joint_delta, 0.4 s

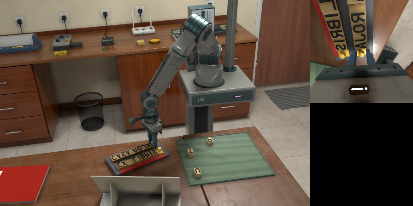R joints 21 50 -32 110 48 34 -18, 391 -341 35, 0 1 -100, -92 -38 -1, 28. Torso joints 525. Base. Camera 1616 -417 928, -87 7 -49, 11 99 -5

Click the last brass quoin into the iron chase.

R467447451499446557544500 B500500500
